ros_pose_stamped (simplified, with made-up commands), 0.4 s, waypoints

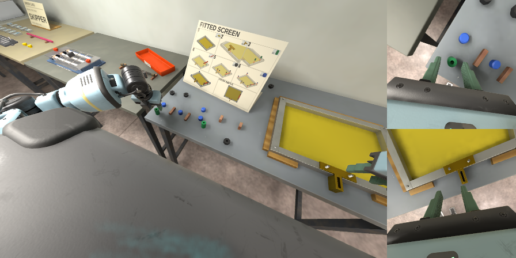R 432 -339 157, 36 -7 -93, -18 -98 0, 40. L 478 391 50, 31 11 -94, 32 -95 0, 46. Base. Head 25 55. Camera 152 31 506, 52 24 -82, 42 -91 0
right_pose: {position: {x: 0.4322, y: -0.3385, z: 0.1572}, orientation: {x: 0.978, y: -0.089, z: 0.186, w: 0.019}}
right_gripper: {position: 0.0403}
left_pose: {position: {x: 0.4781, y: 0.3914, z: 0.0495}, orientation: {x: -0.973, y: -0.158, z: -0.165, w: 0.028}}
left_gripper: {position: 0.0456}
base: {forward: 0.0000, left: 0.0000, turn_left: 0.000}
head: {pan: 0.437, tilt: 0.959}

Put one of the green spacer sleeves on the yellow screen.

right_pose: {position: {x: 0.4323, y: -0.3386, z: 0.1573}, orientation: {x: 0.978, y: -0.089, z: 0.187, w: 0.019}}
right_gripper: {position: 0.0408}
left_pose: {position: {x: 0.4821, y: 0.3908, z: 0.0236}, orientation: {x: -0.973, y: -0.158, z: -0.166, w: 0.029}}
base: {forward: 0.0001, left: 0.0000, turn_left: 0.000}
